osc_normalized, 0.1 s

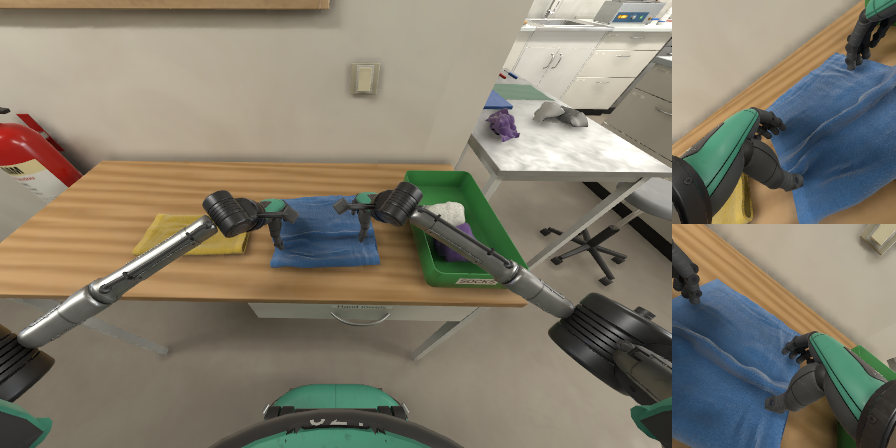R 527 -63 858, 6 13 -99, 99 11 8, 75, tips 15 3 125, 21 92 126, 4 93 125, -13 91 121, -27 92 108. L 503 135 858, 6 -13 -99, -99 9 -7, 76, tips 15 -1 125, 21 -92 125, 4 -93 125, -12 -92 122, -27 -92 108. Base. Head 0 43. Camera 126 0 1317, 66 0 -75, 0 -100 0

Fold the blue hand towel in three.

[-0.026, 0.004, 0.005, 0.005, -0.010, 0.004, -0.45, 0.002, 0.024, 0.004, 0.000, -0.009, 0.002, 0.000, 0.008, 0.000, 0.000, -0.010, 0.000, 0.000, -0.009, 0.010, -0.026, -0.003, 0.004, 0.000, 0.000, 0.000, -0.45, 0.000, -0.021, 0.004, 0.001, 0.015, 0.000, 0.000, 0.000, 0.000, 0.000, 0.030, 0.000, -0.004, 0.022, 0.005, 0.000, 0.000, 0.000, 0.000, 0.000]
